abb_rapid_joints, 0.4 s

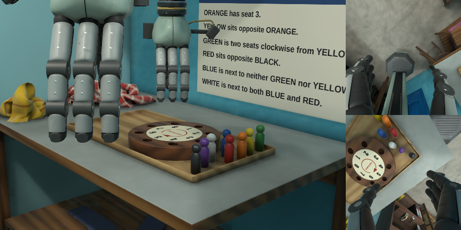R joints 110 -7 108 111 68 12 72, 415 -497 183, 1 -1 -100, -7 100 -1, 103, tips 0 -62 146, 23 59 147, 0 59 147, -23 59 147. L joints 120 4 -112 97 -67 27 -88, 484 -30 253, 0 0 -100, 0 -100 0, 126, tips 0 76 145, 23 -74 147, 0 -74 147, -23 -74 147. Torso joints 743. Camera 404 419 359, 1 -97 -25, -100 -1 1
T_ROB_R: MoveAbsJ [109.9,-6.9,107.9,111.2,68.4,12.3,72.1], vmax, fine, tool0;
T_ROB_R: g_MoveTo 102.8;
T_ROB_R: Set_thumb [0.0,-61.9,145.7];
T_ROB_R: Set_index [23.0,58.6,147.0];
T_ROB_R: Set_middle [0.0,58.6,147.0];
T_ROB_R: Set_ring [-23.0,58.6,147.0];
T_ROB_L: MoveAbsJ [119.7,4.5,-111.7,97.2,-67.2,26.9,-87.5], vmax, fine, tool0;
T_ROB_L: g_MoveTo 126.1;
T_ROB_L: Set_thumb [0.0,75.7,144.9];
T_ROB_L: Set_index [23.0,-74.1,146.5];
T_ROB_L: Set_middle [0.0,-74.1,146.5];
T_ROB_L: Set_ring [-23.0,-74.1,146.5];
Set_torso [742.7];

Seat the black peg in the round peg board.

T_ROB_R: MoveAbsJ [107.6,-7.2,109.0,113.2,67.9,9.2,67.7], vmax, fine, tool0;
T_ROB_R: g_MoveTo 77.2;
T_ROB_R: Set_thumb [0.0,-51.4,144.3];
T_ROB_R: Set_index [23.0,40.7,146.4];
T_ROB_R: Set_middle [0.0,40.7,146.4];
T_ROB_R: Set_ring [-23.0,40.7,146.4];
